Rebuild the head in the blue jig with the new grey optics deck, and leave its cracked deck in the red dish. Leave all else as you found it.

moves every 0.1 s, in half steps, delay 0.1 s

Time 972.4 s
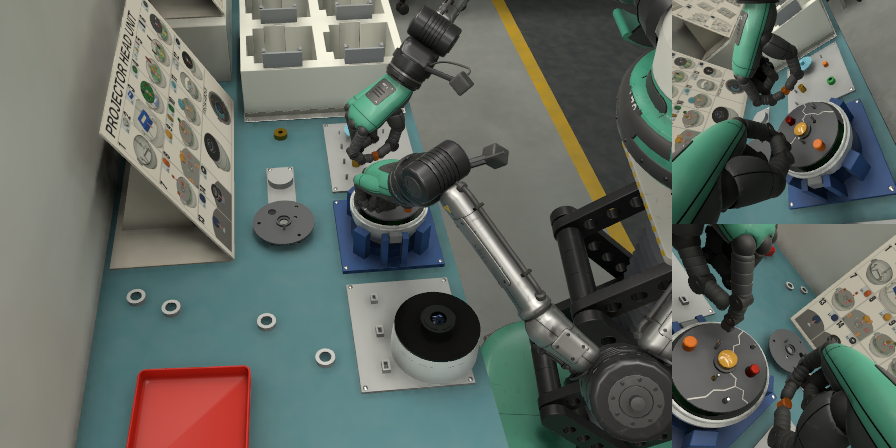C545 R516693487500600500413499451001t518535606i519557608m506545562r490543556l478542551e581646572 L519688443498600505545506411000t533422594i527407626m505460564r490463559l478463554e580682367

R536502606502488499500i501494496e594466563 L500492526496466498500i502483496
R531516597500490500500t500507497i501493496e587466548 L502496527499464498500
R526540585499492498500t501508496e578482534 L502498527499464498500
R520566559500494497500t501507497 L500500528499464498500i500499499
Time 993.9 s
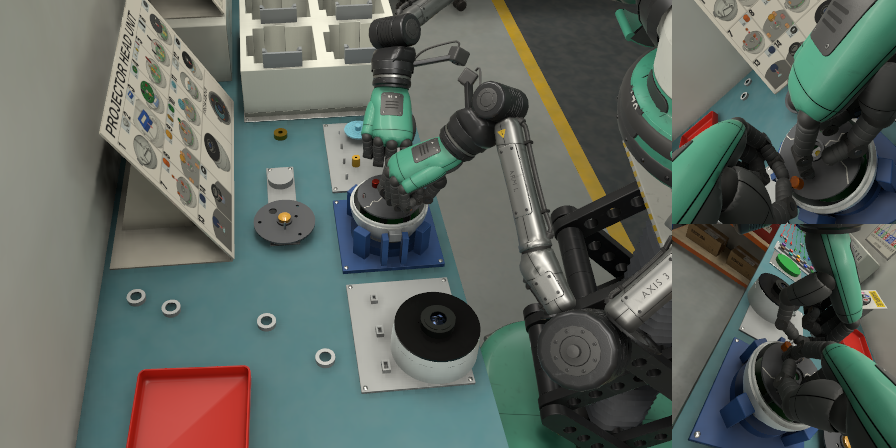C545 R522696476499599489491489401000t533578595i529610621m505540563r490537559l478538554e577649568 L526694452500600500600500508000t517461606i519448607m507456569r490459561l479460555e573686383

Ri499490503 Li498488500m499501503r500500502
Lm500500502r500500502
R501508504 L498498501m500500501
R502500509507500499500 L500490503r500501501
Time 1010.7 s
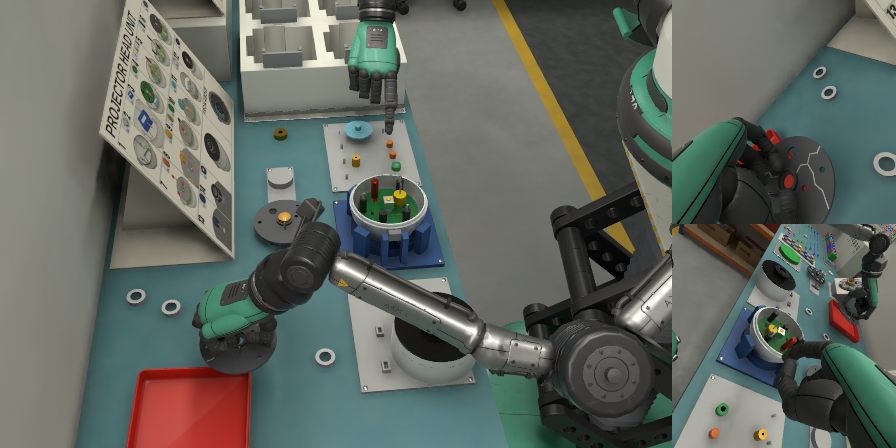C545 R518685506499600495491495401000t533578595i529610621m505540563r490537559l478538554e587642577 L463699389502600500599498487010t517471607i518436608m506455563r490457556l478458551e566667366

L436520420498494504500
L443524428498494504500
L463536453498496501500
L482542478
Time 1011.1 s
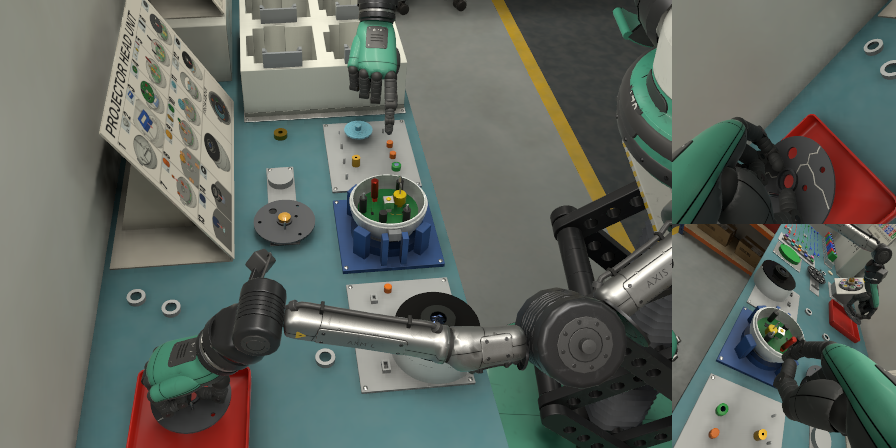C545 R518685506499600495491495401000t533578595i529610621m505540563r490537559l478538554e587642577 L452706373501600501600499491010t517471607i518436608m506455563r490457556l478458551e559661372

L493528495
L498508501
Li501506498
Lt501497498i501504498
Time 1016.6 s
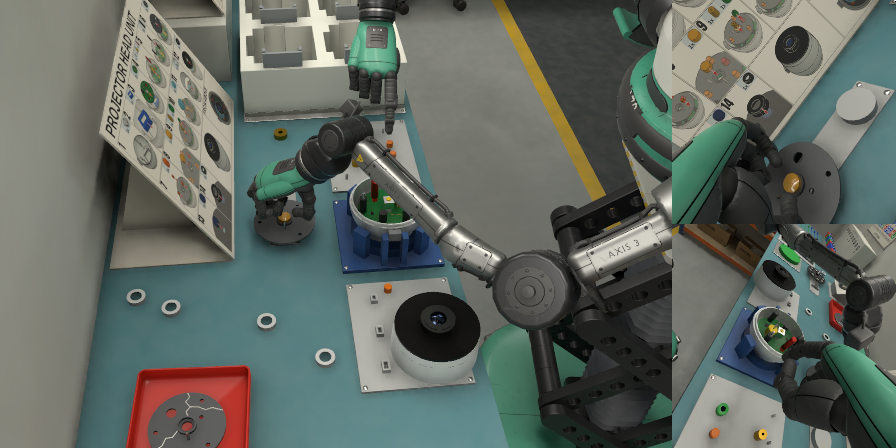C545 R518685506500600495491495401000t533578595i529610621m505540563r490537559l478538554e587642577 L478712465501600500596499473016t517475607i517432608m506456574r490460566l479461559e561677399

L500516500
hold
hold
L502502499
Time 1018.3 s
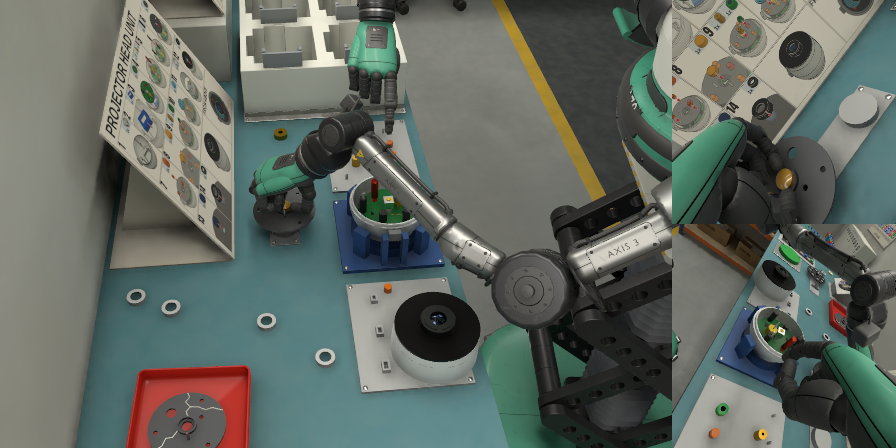C545 R518685506500600495492495401000t533578595i529610621m505540563r490537559l478538554e587642577 L480702464500600500596500473010t518471607i518436608m506456568r490460561l479460555e559674398

L565442493
L586464491t500497498i501504498l500499499
L597478492t500496498i501505498m500499499r500499498l500499498
L600482492m500499498
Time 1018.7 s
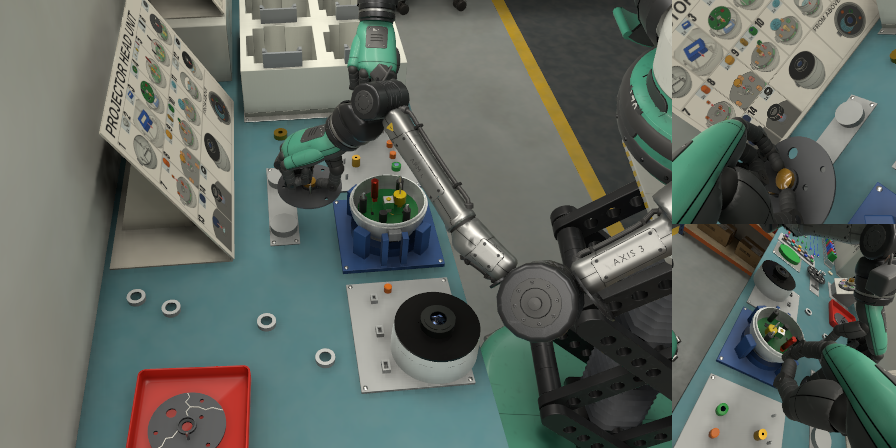C545 R518685506500600495491495401000t533578595i529610621m505540563r490537559l478538554e587642577 L494693463499600500596501474010t517471607i518436608m506456566r490459560l479459554e563678391

L599490493t500495497i501506497m500499498r500499498l500499498
L593498496t500494497i501507497m500500498r500499498
L574504498500500497500
L551508499m500500499r499499499l500500499
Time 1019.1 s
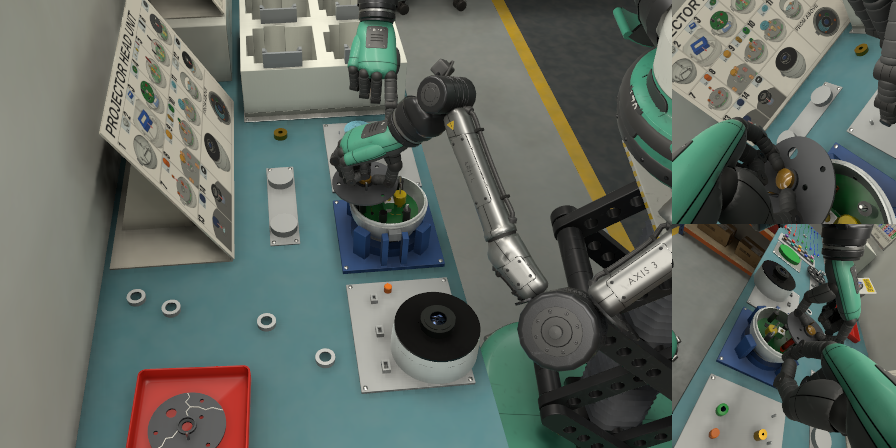C545 R518685506500600495492495401000t533578595i529610621m505540563r490537559l478538554e587642577 L514691462499600500596501474010t517471607i518436608m506455564r490458557l478458552e569683386

L528506500
Lt500495498i501506497
L501500502t500497498i501504498
Lt501498498m500500501r500500501l501500501
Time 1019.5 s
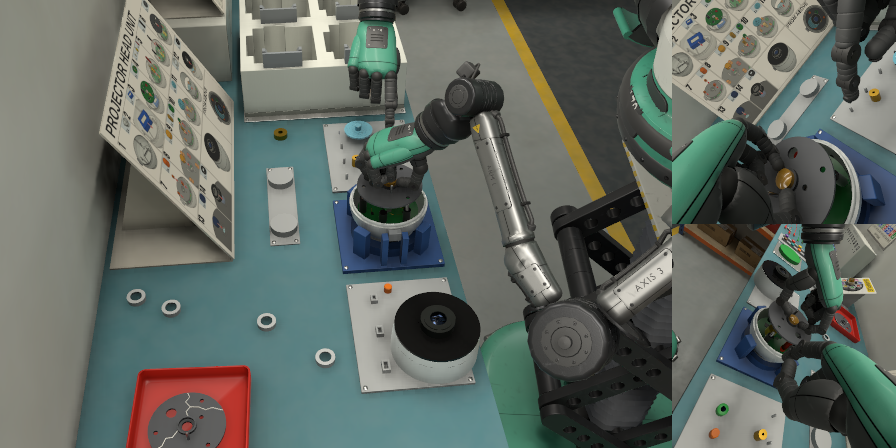C545 R518685506500600495491495401000t533578595i529610621m505540563r490537559l478538554e587642577 L519692461500600500596500474010t517471607i518436608m506455563r490457556l478458551e570684386

Lm500501502r500500502l501501502
Lt500498499m500501503
L502502499498498501500r500501502l500501502
L503506500498498504500
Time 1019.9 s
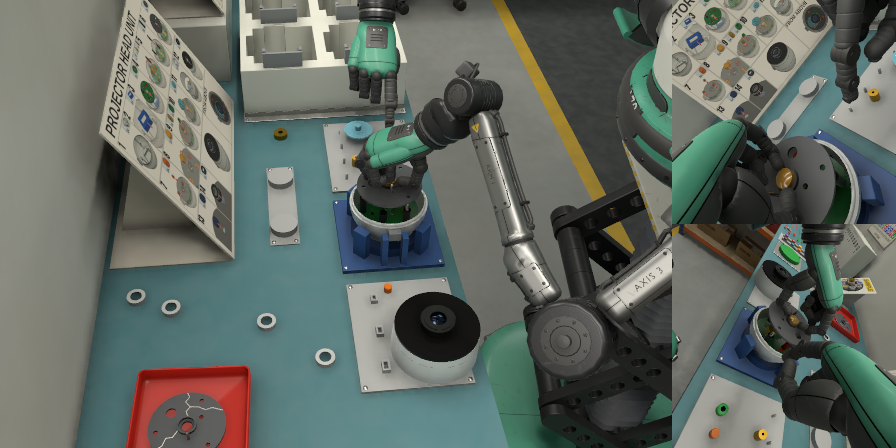C545 R518685506500600495492495401000t533578595i529610621m505540563r490537559l478538554e587642577 L519692462500600500597500474010t518471607i518436608m506456566r490458558l479459553e570684386

L503510500499498506500
L502512499
L502514499
L500514500
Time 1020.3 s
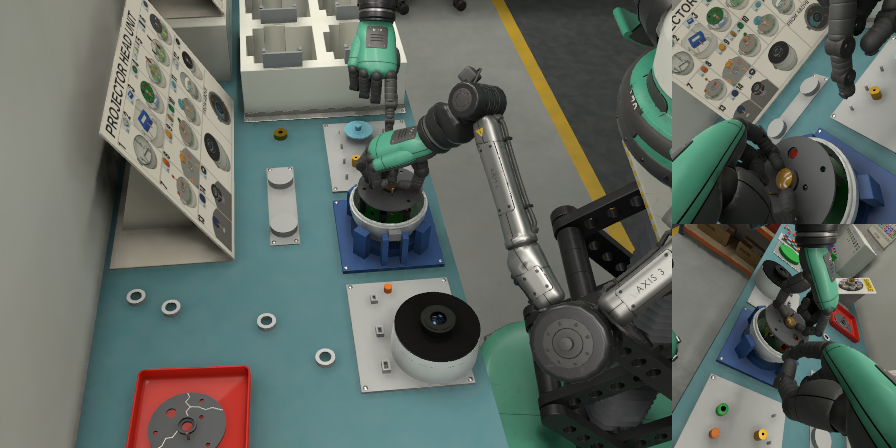C545 R518685506500600495491495401000t533578595i529610621m505540563r490537559l478538554e587642577 L519694462498600499597502475010t517471607i518436608m506456566r490459559l478460554e572685385

L500512500e499498493
Ll501500500
hold
Lm500500501
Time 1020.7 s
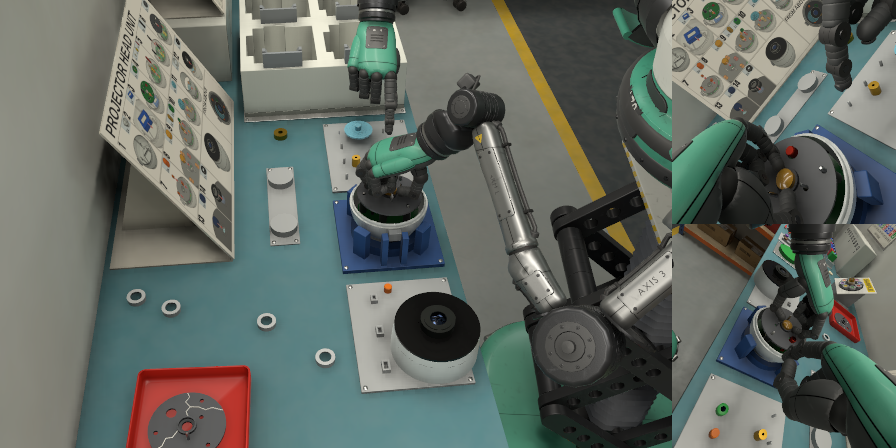C545 R518685506500600495491495401000t533578595i529610621m505540563r490537559l478538554e587642577 L519696461498600499597502475010t517471607i518436608m506456566r490459559l478460554e572685384

hold
hold
L500504500
L500508500
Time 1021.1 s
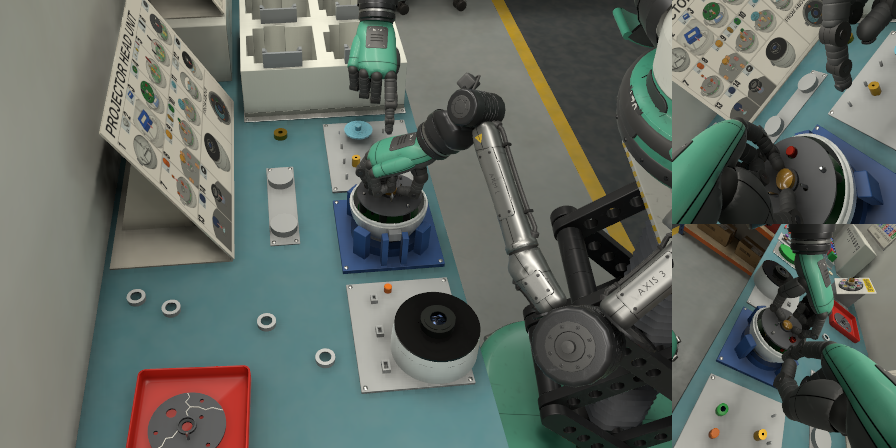C545 R518685506500600495491495401000t533578595i529610621m505540563r490537559l478538554e587642577 L519696461498600499597502475010t517471607i518436608m506456567r490459559l479460554e572685384

L502508499
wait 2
Lt500499499i500502499
Lt500500501i500501500
R502500490 L502490499t500501500i500499500
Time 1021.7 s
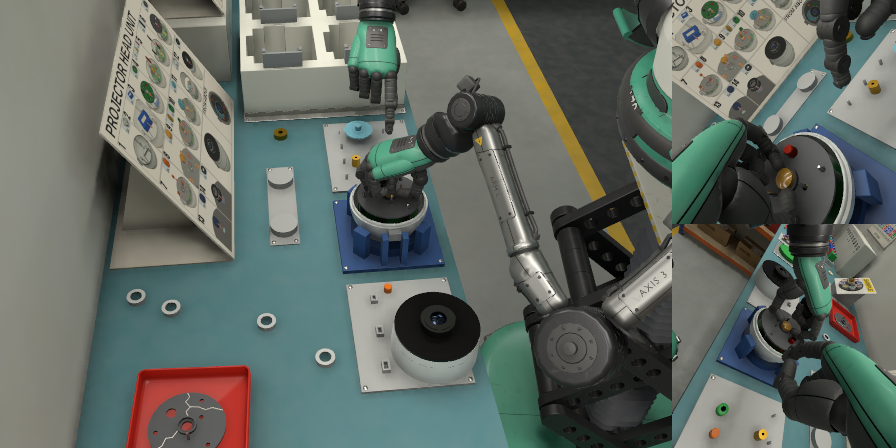C545 R518685506500600495491495401000t533578595i529610621m505540563r490537559l478538554e587642577 L519697461498600499597502475010t517471606i518436608m506456567r490459559l479460554e572685384

R506500469 L500472497i501500500
R509498445 L498464476500496500500t500500499i500499500
R514498426e473498483 L495474441500492500500t500499500m500500503r500500502l500501502
R516498413 L495488413500490497500i499500500m500500505l500501504
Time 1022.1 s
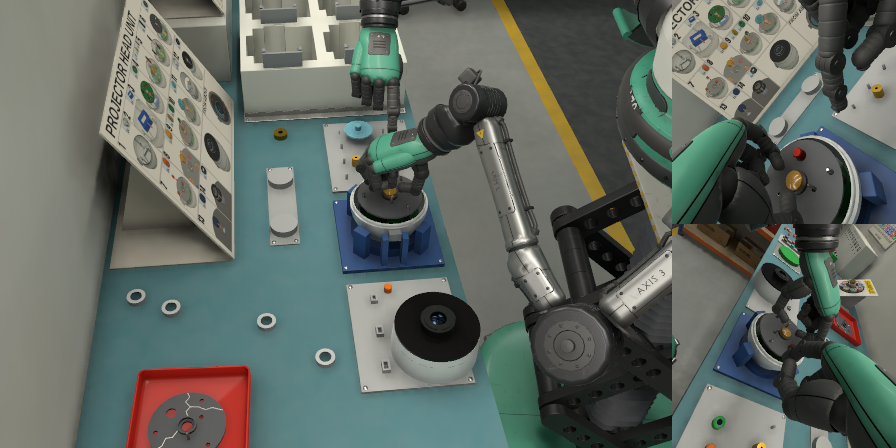C545 R519685498500600495491495401000t533578595i529610621m505540563r490537559l478538554e583643574 L519692458498600499597502477011t517472606i518435608m506456567r490459559l479460554e572684381

R518498409 L495496403502490496500m500500506
R515508425 L494510406502490496500r500500502l501500504
R510522453 L495526413500488497500r500500502l501500502
R506524479 L495548434m500500501r500500502
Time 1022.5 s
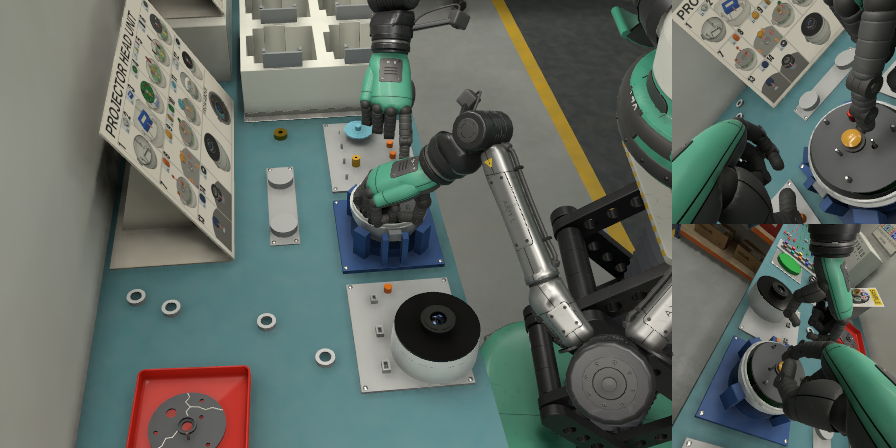C545 R523687480500600495491495400000t533578595i529610621m505540563r490537559l478538554e577645569 L518694435500600500599500486010t517471607i517435608m506456573r490459563l479461559e581682366

R502512496 L497572466499496498500r500500502l500500501
R500502500 L501576489
R500500500 L502562499500500500500
L500540500r500501501
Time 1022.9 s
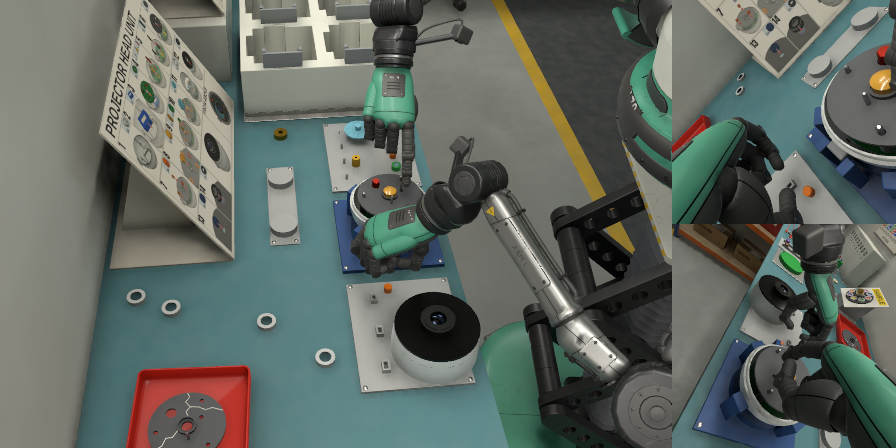C545 R523689479500600495491495401000t533578595i529610621m505540563r490537559l478538554e577645568 L518707430501600500599499488010t517471607i517435608m506457574r490459565l478461560e590684361

L500518500
Lr500501501
hold
hold
hold
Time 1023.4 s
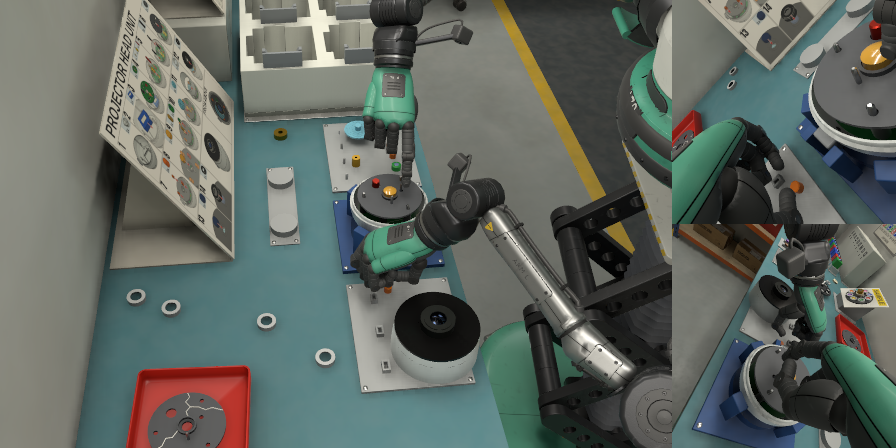C545 R523689479500600495491495401000t533578595i529610621m505540563r490537559l478538554e577645568 L518711430501600500599499487010t517471607i517435608m506457574r490460566l479461560e591684361

hold
hold
R501498502
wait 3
L502510499
L502522499
R502500499 L502526499
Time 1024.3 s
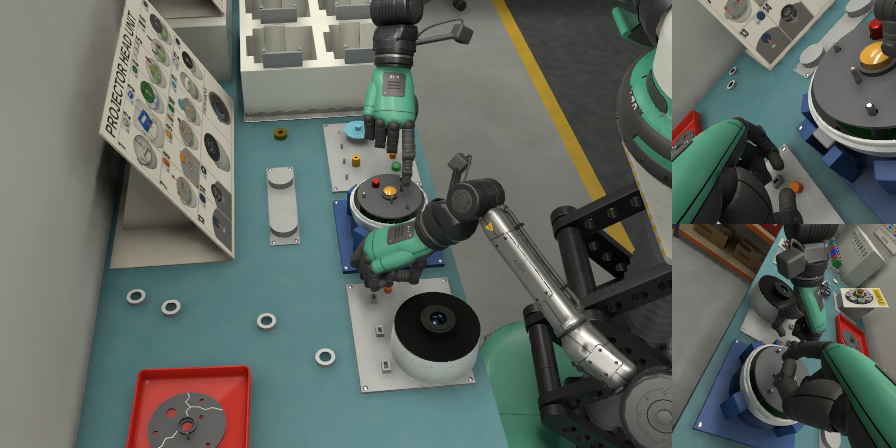C545 R523689479500600495491495401000t533578595i529610621m505540563r490537559l478538554e577645569 L518713430501600500599499487010t517471607i517435608m506457574r490460566l479461560e592685361

L500522500
L500514500
hold
hold
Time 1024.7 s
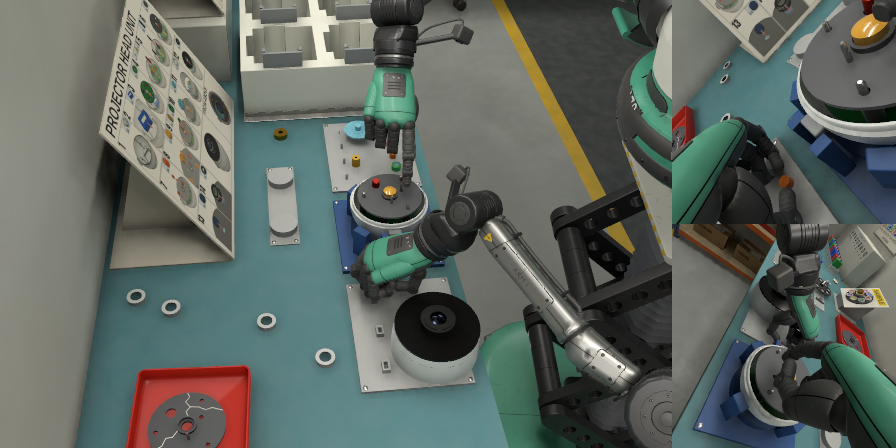C545 R523689479500600495491495401000t533578595i529610621m505540563r490537559l478538554e577645569 L518717430501600500599499487010t517471607i517435608m506457574r490460566l479461560e593685361

hold
Lt500495500i500505500
hold
Li500505500
Li501505500
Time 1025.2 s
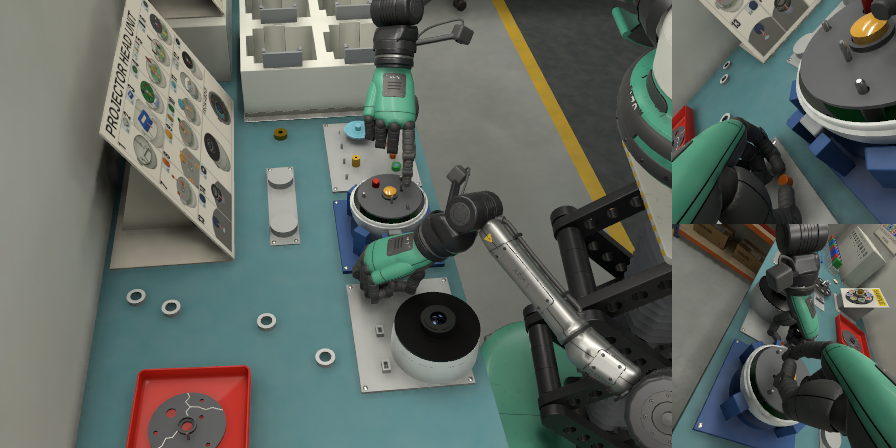C545 R523689479500600495491495401000t533578595i529610621m505540563r490537559l478538554e577645569 L518717430501600500599499487003t517466607i518440608m506457574r490460566l479461560e593685361

Li501505500
Lt500499500i500503500
Lt501496497i501506497m500500499r500500499l500500499
Lt502489493i502511492m500500497r500500497l501500497
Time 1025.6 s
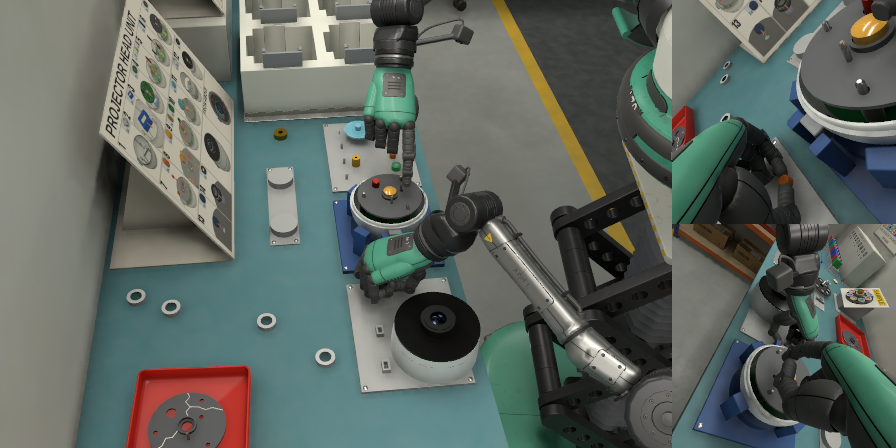C545 R523689479500600495491495401000t533578595i529610621m505540563r490537559l478538554e577645569 L518716430501600500599499487001t517466607i518443609m506457574r490460566l478461560e593685361

Lt503484489i504516488
Lt502484491m500500497r500500497
R500508500 L500492500t501483491i504517489m500500497r500500497l501500498
R502522499 L500476500m500500497l501500498e491490495
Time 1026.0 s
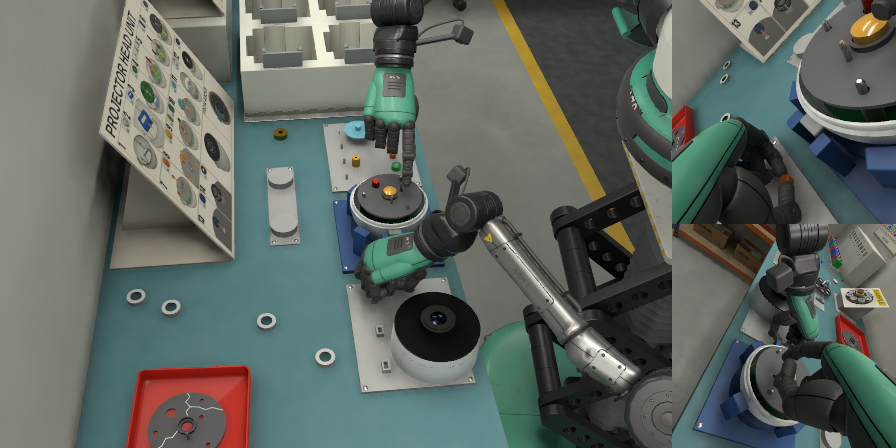C545 R523689479500600495491495400000t533578595i529610621m505540563r490537559l478538554e577646568 L518716430501600500599499488000t519465606i518443608m507456570r490460562l479461556e592685361

R502532499 L500454500t501483490m500500497r500500497l500500498
R500530500 L500432500i504518488m500500497r500499497l500500498
R501526502 L501418502
R502524499 L501408502m500500497r500499498l500499498
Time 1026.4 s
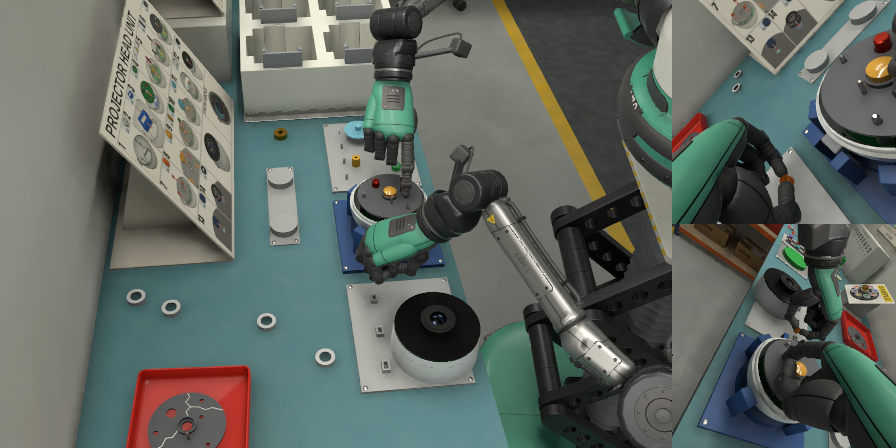C545 R523695479499600495491495401000t533578595i529611621m505540563r490537559l478538554e577648568 L518702430500600500599500487000t519465606i518444609m507456566r490459559l479461554e588682361

R503522500 L507420520500494500500
L516452554500486500500
Ri500497502 L523480577500480500500m500499498r500499499l500499498
Ri500496502 L526494588500478500500
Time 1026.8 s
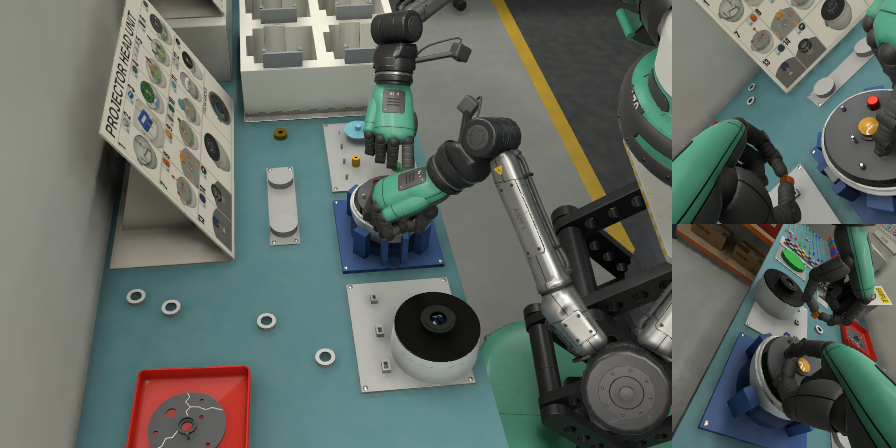C545 R523696479499600492491492401000t533578595i529615619m505540563r490537559l478538554e578649569 L521691440500600500600500497000t519465606i518444609m507456564r490459557l478459552e578684372

Ri500495502 L526498578500482500500e462510579
R502514499i499493503 L521500560500486500500i504518487r499499499l500499500e472504560
L512500537500490500500
L503500516
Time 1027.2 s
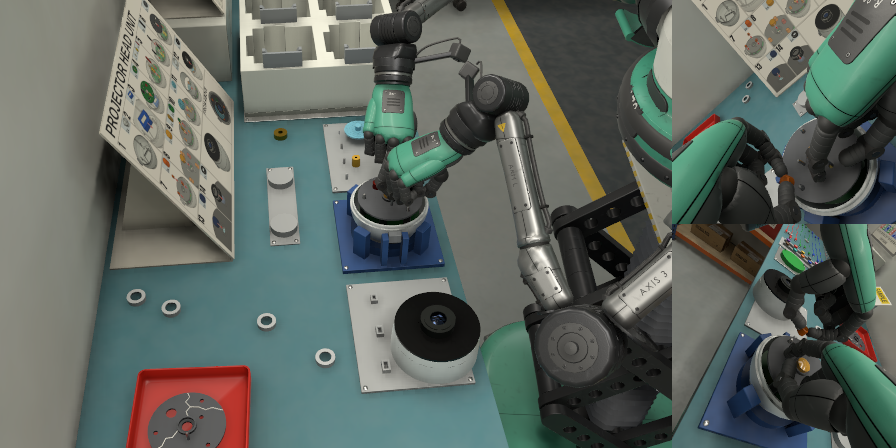C545 R523696479499600491491491401000t533578595i529614619m505540563r490537559l478538554e578649569 L526691454500600500600500508000t519465606i519444609m507455563r490458556l478458551e572685386

Ri499491504
Ri499490504
Ri499489504
hold
Ri499489504
Ri499489504 L497500500
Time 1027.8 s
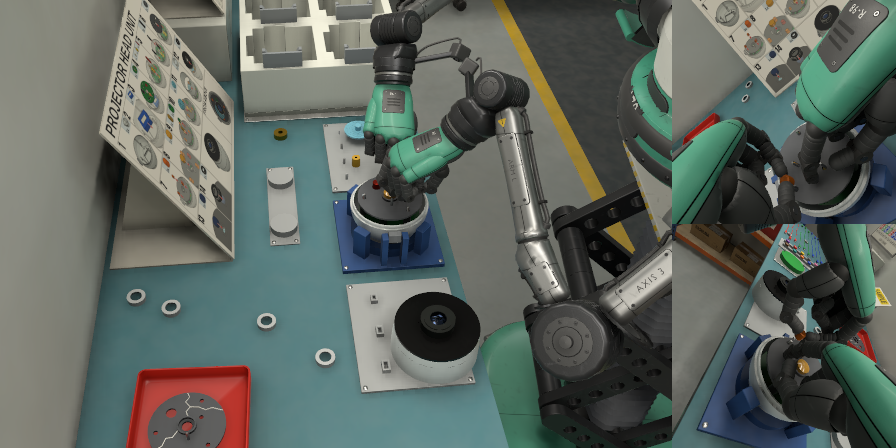C545 R523696478499600491491491401000t533578595i529613620m505540563r490537559l478538554e578649569 L526691454500600500600500508000t519465606i519444609m507455563r490457556l478458551e572685386

Ri499488504
hold
Ri499487504
Ri499487504
Ri499486504 L499502498
L501514494
L499526490
Ri499486505 L499524493
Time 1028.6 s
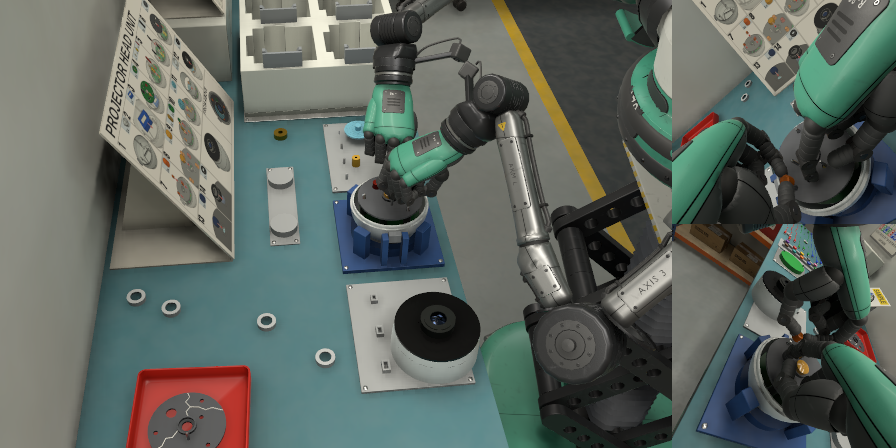C545 R523696478499600491491491401000t533578595i529611620m505540563r490537559l478538554e578649569 L526694453500600500600500508000t519465606i519444609m507455563r490457556l478458551e573686385

L499516498
Ri498485505
L500504500
Lt500483490i504518486
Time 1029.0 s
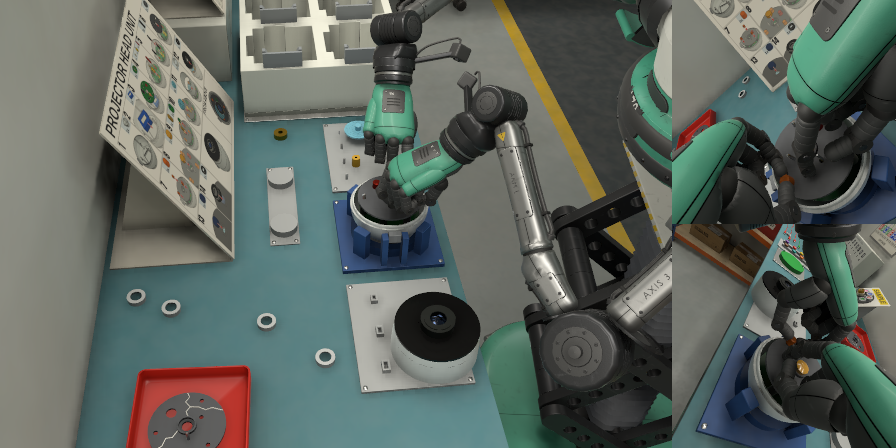C545 R523696478499600491491491401000t533578595i529611621m505540563r490537559l478538554e578649569 L526696453500600500600500509000t519465606i519443609m507455563r490457556l478458551e574687384

hold
L498502501
L498508501
Ri498485504 L500514500
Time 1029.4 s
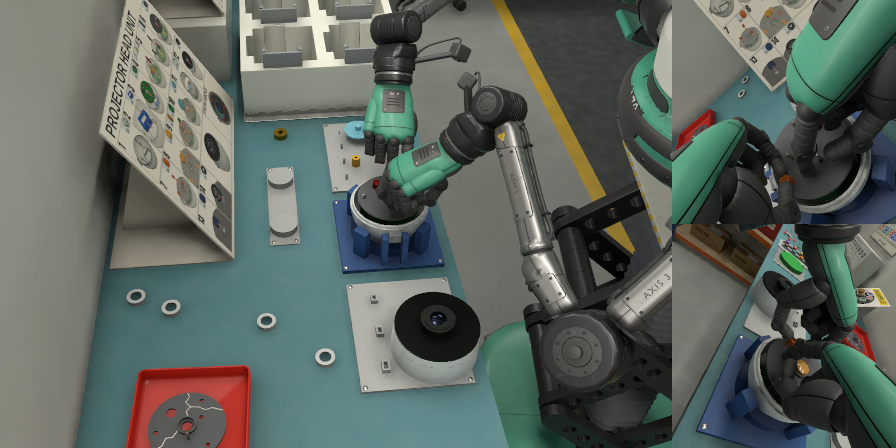C545 R523696478499600491491491401000t533578595i529611621m505540563r490537559l478538554e578649569 L526696453500600500600500509000t518465606i519443609m507455563r490457556l478458551e575687384

L499518498
Ri499484504 L499522498
L500522500t500484492
L500520500t502483490i504518489
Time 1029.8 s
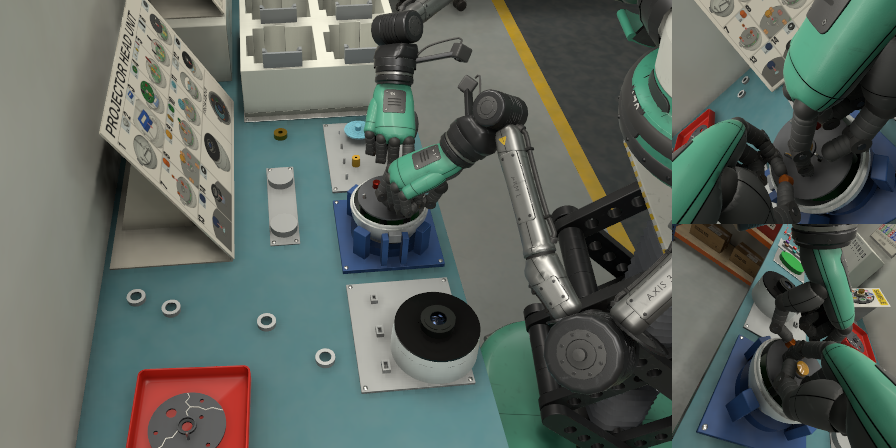C545 R524696478499600491491491401000t533578595i528610621m505540563r490537559l478538554e578649568 L526697453499600501600501509001t518465605i519443607m507455563r490457556l478458551e575687383

hold
hold
L500512500
L500506500
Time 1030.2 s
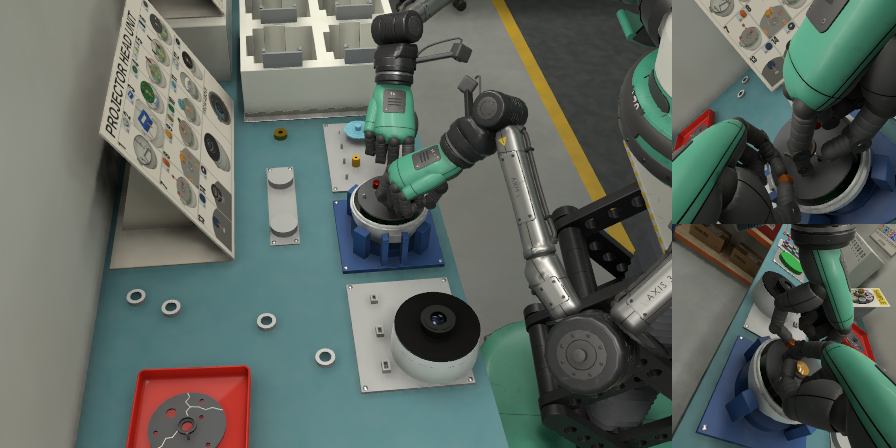C545 R523696478499600491491491401000t533578595i529610621m505540563r490537559l478538554e578649568 L526697453499600501600501509001t518465605i519443607m507455563r490457556l478458551e575687383

L500500500
L500494500
L500494500
hold
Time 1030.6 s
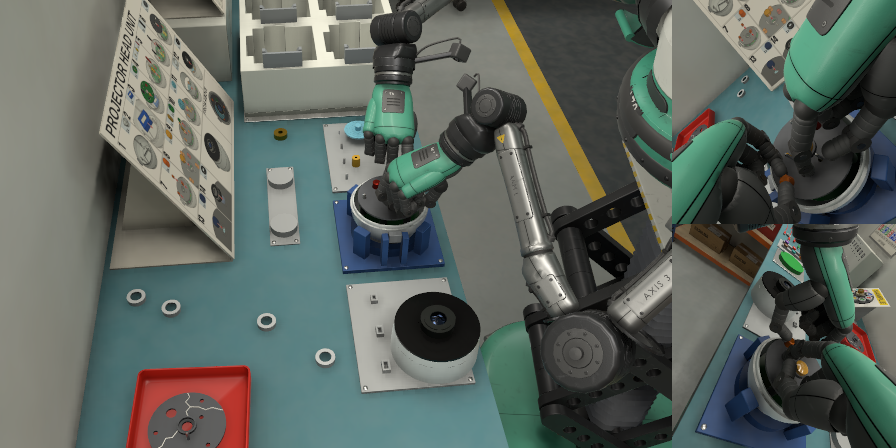C545 R523696478499600491491491401000t533578595i529610621m505540563r490537559l478538554e578649569 L526696453500600500600500508000t518465606i518444609m507455563r490457556l478458551e575687384

hold
L500500500t501491495i502510494
Ri498484505 L500502500t500500499i500501500
Lt500501500i500499500
R501514504 Lt500502500i500498500
R500494503i498484504e493484498 Lt500503500i500498499
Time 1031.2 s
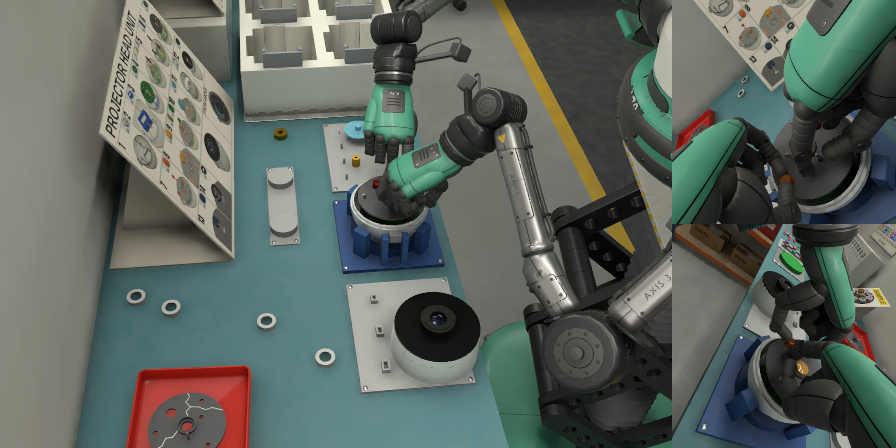C545 R523696478499600491491491401000t533578595i529610622m505540563r490537559l478538554e578649569 L526697453500600500600500508002t519466606i518443609m507455563r490457556l478458551e575687384

R499470506 Lt500504501i500497500
R498450523i498487503 Lt500506501i499492499m500501504r500501502l501502502
R497444544i499500500 L500498500t499503500i499494499m500502507r500502506l500501503
R496460555i501509498 L500482500t499501500m500501509l501502505
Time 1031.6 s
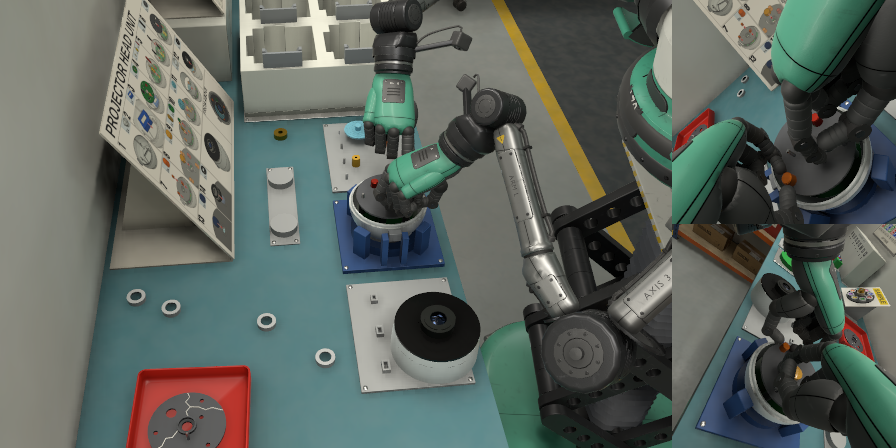C545 R523688482499600494491494401000t533578595i527594626m505540563r490537559l478538554e579644571 L526697453500600500600500508010t518471607i518437608m507456565r490458557l478459552e575687384

R497484552i501512497 L501468502l500500504
R496498532i502511497 L500462500m500499504r500500502l500500502
R498500510i501508497 L499464498m500500503r500500502l500500502
R500500500 L499478498
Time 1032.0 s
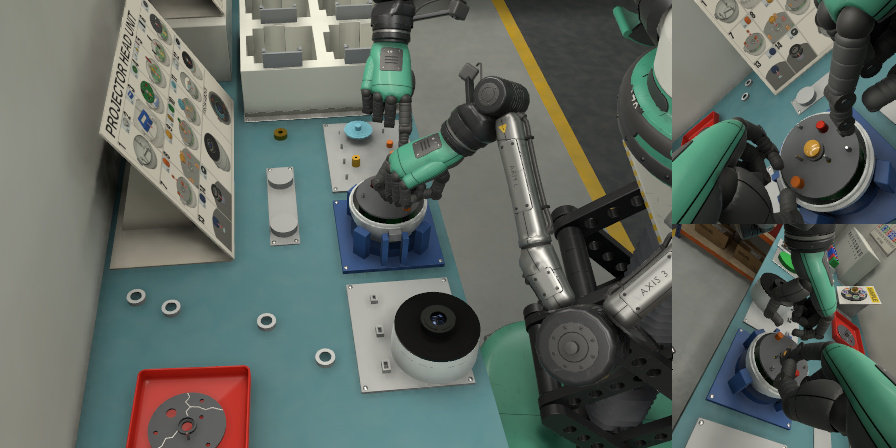C545 R522685490499600495491494401000t533578595i528606623m505540563r490537559l478538554e583643573 L526690453500600500600500508010t518471607i517435608m507457573r490459563l478460556e572685386

Lr500500502
Lr500500502l501500501
Ll501500501
hold
Ll500501501
L503500500
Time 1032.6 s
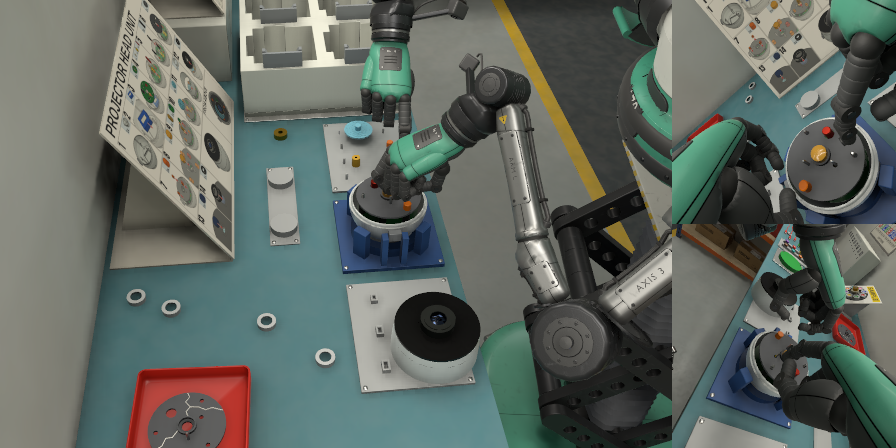C545 R522685490500600495491495401000t533578595i529610621m505540563r490537559l478538554e583643573 L526688453500600500600500508010t518471607i517435608m507457574r490460566l479460559e572685386

hold
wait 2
Rt499498502
Rt498484515i496499501m500500502
Rt493453531i492496503m501501505r500501501l500500501
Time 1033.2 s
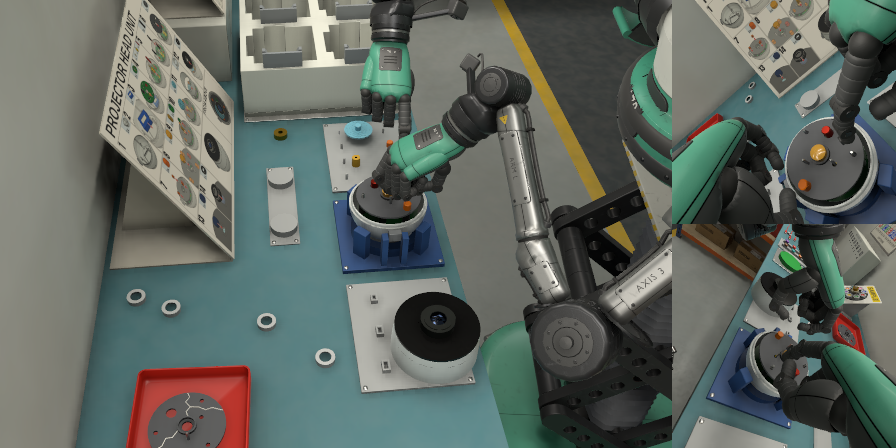C545 R522685490500600495491495401000t532575598i528610621m505540564r490537559l478538554e583643573 L526688453500600500600500508010t518471607i517435608m507457574r490460566l478461559e572685386

Rt489430529i489496503m501502509r500501503l501500502
Rt486428514i491495502r500502506l501501504
Rt488457501i494498501m500502505
Rt492475495m500502503
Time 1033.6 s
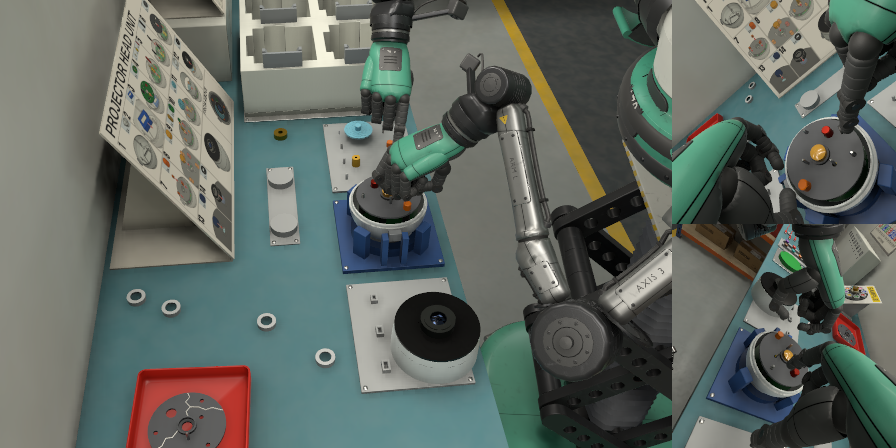C545 R522685490500600495491495401060t519499626i516605624m506542573r490539564l479538558e583643573 L526688453500600500600500508010t518471607i517435608m507457574r490460566l478461559e572685386

hold
Rt499493498r500501501l500501501
R500500503500504500500t500506500i500496501 L500500500500504500500
R501500510500512500500t500511501i500490501 L499500496500512500500
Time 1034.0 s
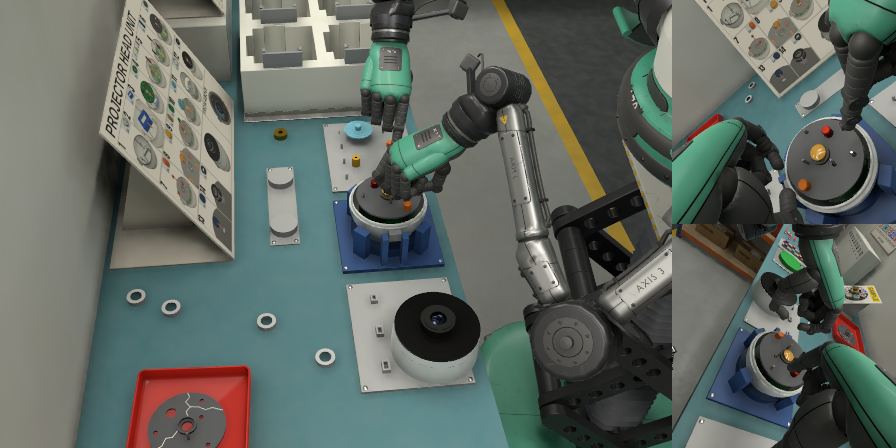C545 R522685491500600495490495401068t515490624i515602625m506544574r490540565l478539559e583643574 L526688453500600500600500507010t518471607i517435608m507457574r490460566l478461559e572685386

R501500517502522499500t500512501i500488501 L496498493500522500500
R502498524502530499500t500509498i500492499 L495498491501530502500
R503498529503534500500t500510492i500491491 L495498488501534502500
R503500529502536499500t501513484i500490485 L494498487501536502500
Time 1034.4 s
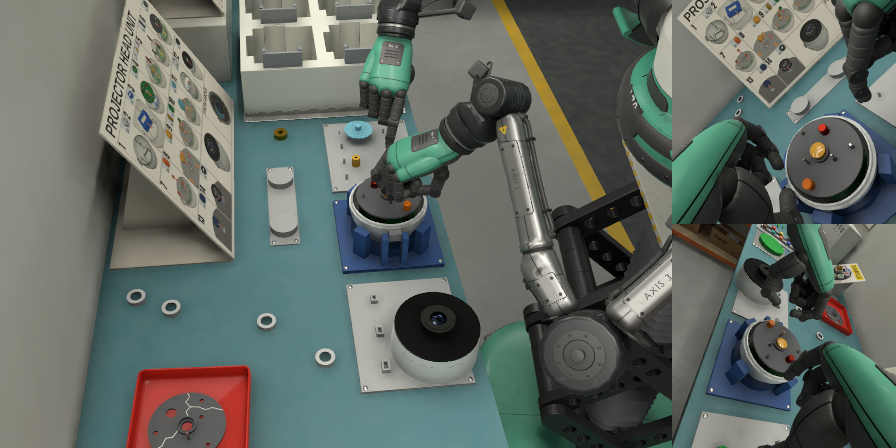C545 R523685496499600496470496405045t515505622i515588624m506544574r490540566l478539559e589641578 L525688451500600500599501486010t518471607i517435608m507457574r490460566l478461559e574684379

R503500529502538499500t501511485i501489484 L493498488501536502500
R503500529502536499500t501510489i501491489 L493500488500536500500
R503500529502536499500t501511496i501490496 L494500487501536502500
R503502529503536500500t501513498i501490499 L494500487501536502500
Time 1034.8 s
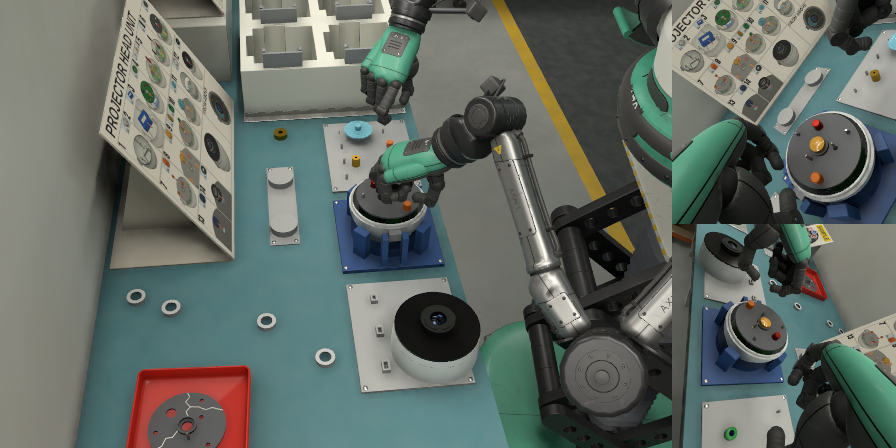C545 R523685502499600498444498417024t517520607i516574608m506544574r490540566l478539559e596639581 L523688449499600501591502460010t518471607i517435608m507457574r490460566l478461559e577682371

R500504526503536500500t500506500i500499500 L494498487501536502500
R501506523503536497500t500504498i501495498m500500498r500500499l501500499 L493500488501536502500
R501514523502534499500t500496500i501496500m500499500r500500501l501500500 L493500488501536502500
R503528526502530499500t500499500m500500501r500500501 L493498488501536502500
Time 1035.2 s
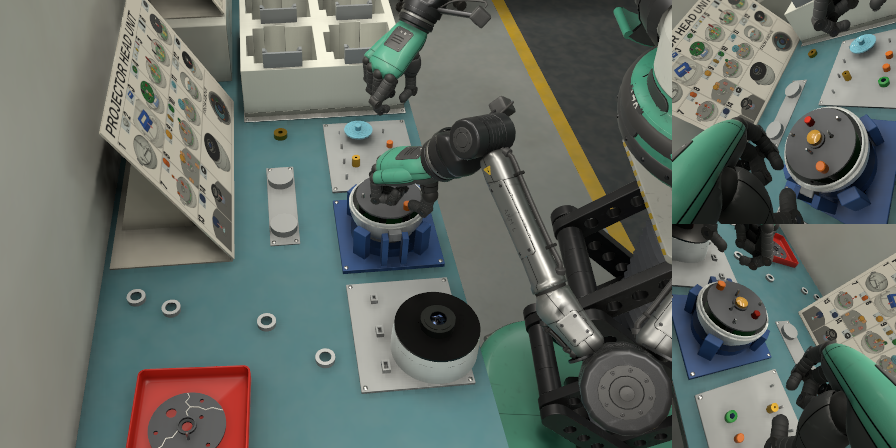C545 R523687508500600499424499435014t517527606i518567607m506544573r490540565l479539559e601638583 L522688446498600502577503436010t518471607i517435608m507457574r490460566l478461559e579679365

R502554522502520499500t500501501i500497501m500500501r500500501e511500504 L494498487500536500500
R502582512500510500500 L493498488500536500500
R499588506t500502499i500497499 L493500488501536502500
R500574500t501509496i502491496m500500497r500500498l500500498 L493500488501534502500
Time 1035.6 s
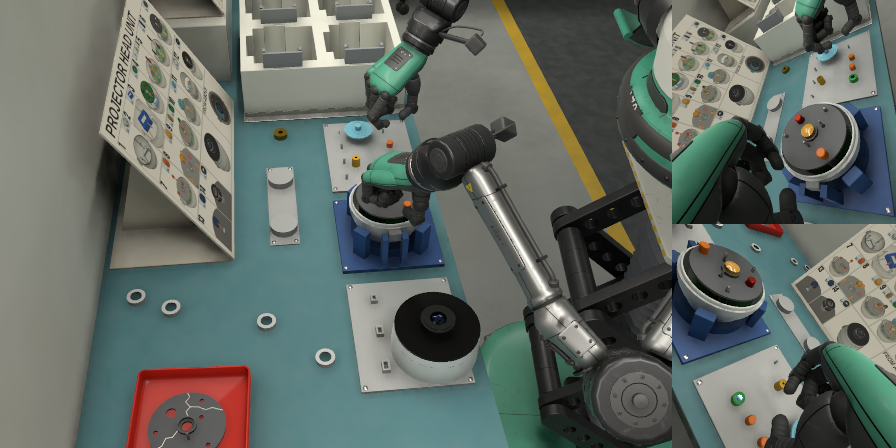C545 R524702511500600500418500443011t517528606i518564608m506544574r490540566l479539559e603640584 L521687443498600503556504417010t518471607i517435608m507457574r490460566l478461559e579677361

R502548499t500501499i500499499m500500499r499500500l500499500 L495500488500530500500
R503520500t500500501i499503501m500500501l500500501 L495498491500526500500
Rt500497502m500500502r500500501l500500501 L498498494501516502500
R500500500 L499500498
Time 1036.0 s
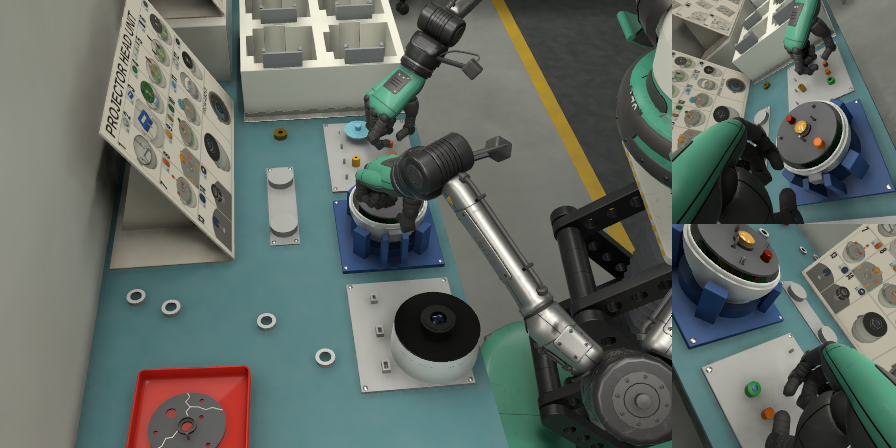C545 R524709511500600500418500443009t517530606i518564607m506543574r490540566l479539560e602642583 L520687441498600504539505408010t518471607i517435608m507457574r490460566l478461559e578675360

L500500500500502500500
hold
hold
R500498500 Lt504498501i500497502m499500501
Lt525486502i499482510m499497517r500501507l501500501
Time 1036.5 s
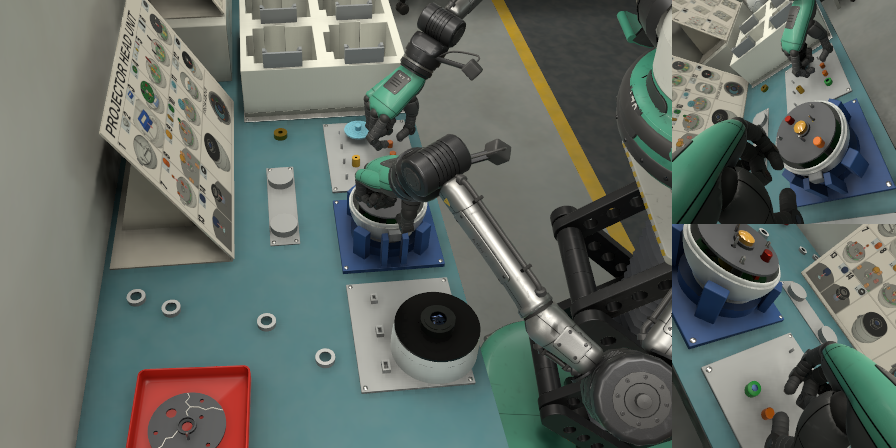C545 R524709511500600500418500443010t517529606i518565608m506543574r490540566l479539559e602642583 L519687441498600504538505408010t518471607i517435608m507457574r490460566l478461559e578675360

Lt542468495i501450507m497472545r499493532l500501513
Lt543452482i503432491m497420544r495453553l492478540
Lt522445470i507447484m499400515r493408534l482437538
Lt499454470i509475485m501418482r494408503l481421513
